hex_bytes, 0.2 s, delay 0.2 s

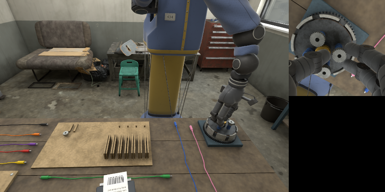R 356 461 492, 0 100 -1, -86 0 -52, 21, tips 0 -22 177, 15 22 179, -15 22 178. Base. Camera 579, 1 57 82, 100 -1 0

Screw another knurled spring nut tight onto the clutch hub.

8048098018007FC900EB28007EE80180082F8068007ED800800800800
